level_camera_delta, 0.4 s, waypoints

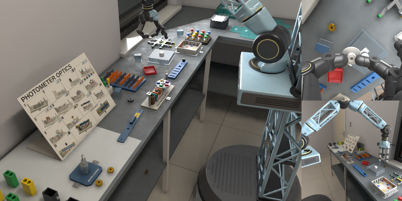R -14 748 1747, 5 100 3, 95 -6 30, 12, tips 0 -19 158, 30 95 175, 0 16 160, -30 95 176. Base. Camera 888, -1 58 82, 100 1 0

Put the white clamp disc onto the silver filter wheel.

R513498426499463500488t500506497i500500500m500490495r500500500 B500500500
